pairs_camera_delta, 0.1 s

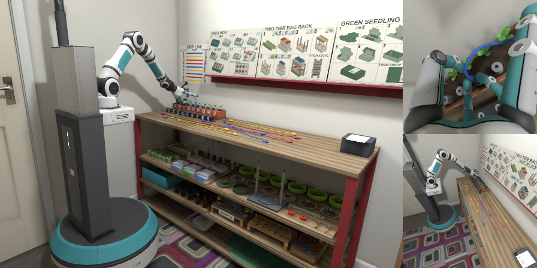R -111 -278 2031, 62 39 68, -43 90 -13, 23, tips 0 -22 133, 110 -36 132, 14 13 131, -14 11 130, -105 -34 136. Base. Camera 1173, 2 -96 -27

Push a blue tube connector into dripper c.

position x=+1 y=-4 z=-1 rotation rx=+0.1 ry=+0.0 rz=-0.1 grip=+21 thumb thumb_x=+0 thumb_y=-7 thumb_z=+0 index index_x=+3 index_y=-1 index_z=-3 middle middle_x=+4 middle_y=+12 middle_z=+2 ring ring_x=-5 ring_y=+16 ring_z=+3 little little_x=-8 little_y=-3 little_z=-8 | base forward=+0 left=+0 turn_left=+0.0
